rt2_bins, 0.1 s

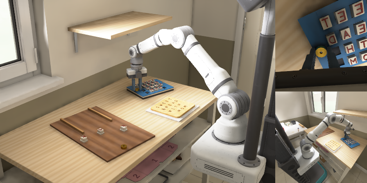R 697 -173 40, -2 0 -100, -61 -79 1, 26. Base. Camera -370 1370 834, 52 -76 -40, -82 -57 0

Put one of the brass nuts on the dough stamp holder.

0 128 128 128 128 128 84 255 128 128 128
